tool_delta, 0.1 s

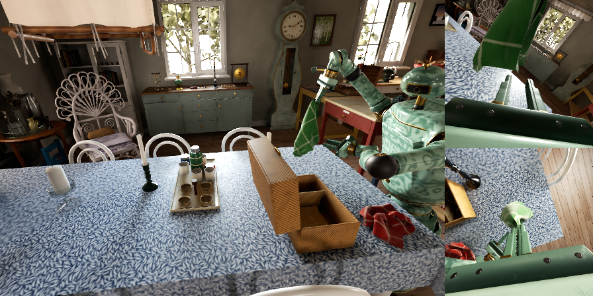R 499 276 1113, -28 96 8, 2 -8 100, 2. L 569 510 1058, -58 9 81, 76 -31 58, 28. Base. Camera 683, -1 44 90, 100 3 0

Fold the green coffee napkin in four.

R500500500500500500498 L499500516
